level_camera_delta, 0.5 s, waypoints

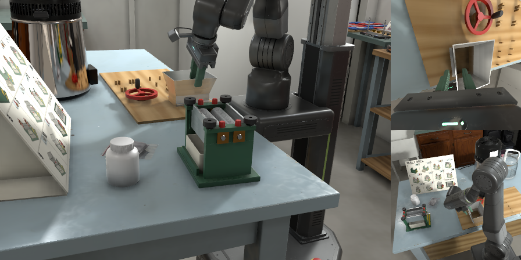R 11 330 1259, -13 93 34, -35 -37 86, 30. Base. Camera 1256, 1 36 93, 100 -3 0

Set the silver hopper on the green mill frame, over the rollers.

R498511505500500501470 B500500500
